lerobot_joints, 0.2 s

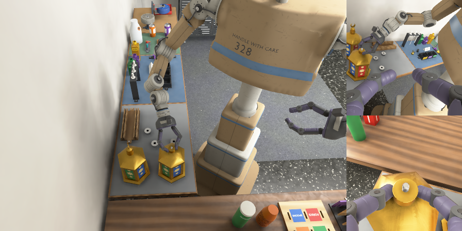R joints 8 35 -27 91 -38 -14 118, 433 -185 197, 51 59 -62, 77 -64 1, 24, tips 0 -19 144, 0 21 145. L joints 29 63 -11 123 -68 42 169, 288 186 514, -10 -93 -35, -92 -5 39, 20, tips 0 18 146, 0 -18 146. Torso joints 744. Base. Camera 886 114 1074, -54 -35 -77, -53 85 0
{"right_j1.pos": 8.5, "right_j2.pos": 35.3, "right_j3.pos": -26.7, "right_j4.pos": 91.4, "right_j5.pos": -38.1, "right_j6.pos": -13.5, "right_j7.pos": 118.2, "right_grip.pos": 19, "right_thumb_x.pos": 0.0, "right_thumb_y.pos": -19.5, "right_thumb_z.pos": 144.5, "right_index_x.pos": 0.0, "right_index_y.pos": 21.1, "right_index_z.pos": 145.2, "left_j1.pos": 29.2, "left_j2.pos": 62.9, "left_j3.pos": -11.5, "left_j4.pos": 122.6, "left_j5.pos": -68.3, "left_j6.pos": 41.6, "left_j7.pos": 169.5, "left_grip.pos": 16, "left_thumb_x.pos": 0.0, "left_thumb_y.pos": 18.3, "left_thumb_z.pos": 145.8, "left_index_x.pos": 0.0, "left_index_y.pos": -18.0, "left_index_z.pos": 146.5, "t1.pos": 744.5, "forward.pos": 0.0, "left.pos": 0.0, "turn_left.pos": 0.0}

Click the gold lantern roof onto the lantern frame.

{"right_j1.pos": 8.8, "right_j2.pos": 34.9, "right_j3.pos": -27.2, "right_j4.pos": 90.5, "right_j5.pos": -38.3, "right_j6.pos": -14.4, "right_j7.pos": 118.1, "right_grip.pos": 7, "right_thumb_x.pos": 0.0, "right_thumb_y.pos": 10.7, "right_thumb_z.pos": 129.6, "right_index_x.pos": 0.0, "right_index_y.pos": -22.5, "right_index_z.pos": 120.0, "left_j1.pos": 29.5, "left_j2.pos": 62.8, "left_j3.pos": -11.6, "left_j4.pos": 122.5, "left_j5.pos": -68.4, "left_j6.pos": 41.6, "left_j7.pos": 169.7, "left_grip.pos": 15, "left_thumb_x.pos": 0.0, "left_thumb_y.pos": 18.9, "left_thumb_z.pos": 145.7, "left_index_x.pos": 0.0, "left_index_y.pos": -18.6, "left_index_z.pos": 146.7, "t1.pos": 743.8, "forward.pos": 0.1, "left.pos": 0.0, "turn_left.pos": 0.0}
